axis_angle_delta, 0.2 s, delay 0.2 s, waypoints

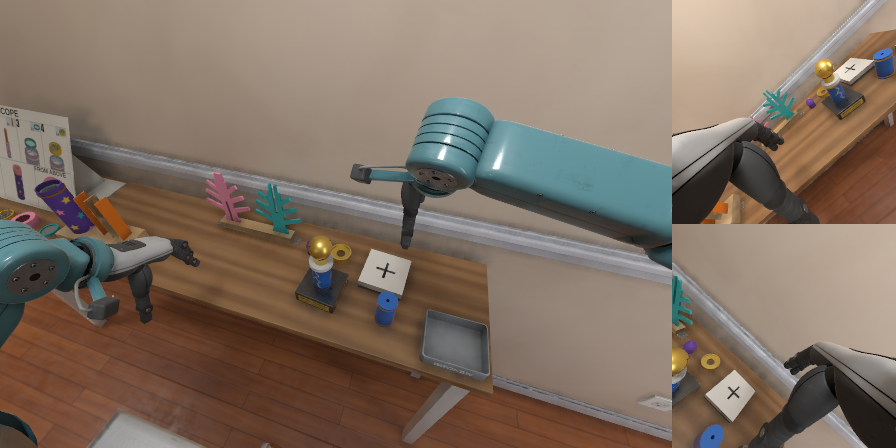R 508 14 1078, 0 0 -100, 100 0 0, 96, tips 15 -12 123, 21 106 124, 4 106 125. L 307 385 984, 0 0 -100, -100 0 0, 96, tips 15 12 123, 21 -106 124, 4 -106 125. Base. Camera 128 26 1422, 67 21 -71, 31 -95 0

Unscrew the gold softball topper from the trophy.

right position: -0.1 -0.1 0.1; rotation: 0.52 -0.84 0.15 0.1
left position: -0.1 -0.1 0.1; rotation: 0.65 -0.74 -0.17 0.1
base: 4.0 4.3 0.0
